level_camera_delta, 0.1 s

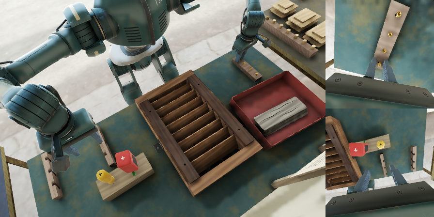R -241 465 161, -1 100 0, -86 0 -51, 56. L 319 708 666, 1 100 0, -81 1 -59, 20. Base. Camera 743, -7 87 49, 100 8 0

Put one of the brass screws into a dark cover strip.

R500500500 L500500500500500500480 B500500500
